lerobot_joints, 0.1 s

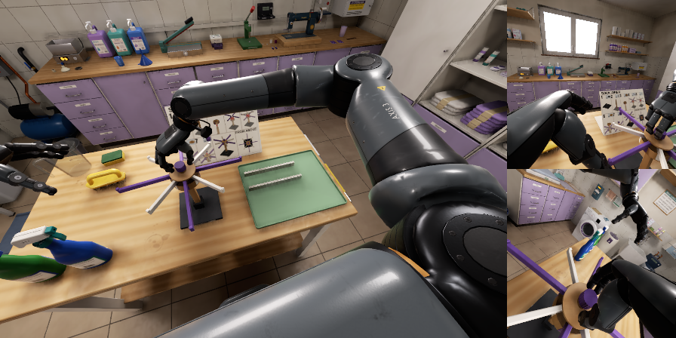R joints 87 43 -82 96 113 -47 -32, 542 67 284, 1 0 -100, -5 100 0, 41, tips 17 18 123, 26 75 124, 6 76 125, -13 40 66. L joints -6 72 17 114 107 -52 18, 539 332 379, 7 -69 -72, -99 7 -16, 96, tips 17 13 122, 29 -106 123, 6 -107 125, -18 -107 121. Torso joints 848. Base. Head -20 52. Camera 122 -28 716, 58 -21 -78, -34 -94 0
{"right_j1.pos": 87.3, "right_j2.pos": 43.4, "right_j3.pos": -82.3, "right_j4.pos": 96.2, "right_j5.pos": 112.5, "right_j6.pos": -47.4, "right_j7.pos": -31.8, "right_grip.pos": 43, "right_thumb_x.pos": 17.0, "right_thumb_y.pos": 17.9, "right_thumb_z.pos": 123.5, "right_index_x.pos": 26.1, "right_index_y.pos": 75.2, "right_index_z.pos": 124.4, "right_middle_x.pos": 5.6, "right_middle_y.pos": 75.6, "right_middle_z.pos": 124.6, "right_ring_x.pos": -13.1, "right_ring_y.pos": 40.2, "right_ring_z.pos": 66.2, "left_j1.pos": -6.3, "left_j2.pos": 72.1, "left_j3.pos": 17.2, "left_j4.pos": 113.7, "left_j5.pos": 107.0, "left_j6.pos": -51.9, "left_j7.pos": 18.1, "left_grip.pos": 100, "left_thumb_x.pos": 16.9, "left_thumb_y.pos": 12.6, "left_thumb_z.pos": 122.0, "left_index_x.pos": 29.1, "left_index_y.pos": -106.0, "left_index_z.pos": 123.5, "left_middle_x.pos": 5.6, "left_middle_y.pos": -106.9, "left_middle_z.pos": 124.6, "left_ring_x.pos": -18.0, "left_ring_y.pos": -107.0, "left_ring_z.pos": 121.0, "t1.pos": 847.9, "forward.pos": 0.0, "left.pos": 0.0, "turn_left.pos": 0.0, "pan.pos": -20.0, "tilt.pos": 51.6}

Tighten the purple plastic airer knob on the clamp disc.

{"right_j1.pos": 83.6, "right_j2.pos": 33.7, "right_j3.pos": -73.3, "right_j4.pos": 80.2, "right_j5.pos": 121.1, "right_j6.pos": -68.7, "right_j7.pos": -62.4, "right_grip.pos": 43, "right_thumb_x.pos": 17.1, "right_thumb_y.pos": 18.0, "right_thumb_z.pos": 123.5, "right_index_x.pos": 25.9, "right_index_y.pos": 75.1, "right_index_z.pos": 124.3, "right_middle_x.pos": 5.6, "right_middle_y.pos": 76.1, "right_middle_z.pos": 124.6, "right_ring_x.pos": -13.3, "right_ring_y.pos": 40.1, "right_ring_z.pos": 66.0, "left_j1.pos": -6.4, "left_j2.pos": 71.9, "left_j3.pos": 17.2, "left_j4.pos": 113.4, "left_j5.pos": 107.2, "left_j6.pos": -52.1, "left_j7.pos": 17.7, "left_grip.pos": 100, "left_thumb_x.pos": 16.8, "left_thumb_y.pos": 12.6, "left_thumb_z.pos": 122.0, "left_index_x.pos": 29.1, "left_index_y.pos": -105.9, "left_index_z.pos": 123.5, "left_middle_x.pos": 5.6, "left_middle_y.pos": -106.9, "left_middle_z.pos": 124.6, "left_ring_x.pos": -18.0, "left_ring_y.pos": -107.0, "left_ring_z.pos": 121.0, "t1.pos": 848.0, "forward.pos": 0.2, "left.pos": 0.0, "turn_left.pos": 0.0, "pan.pos": -20.0, "tilt.pos": 51.5}
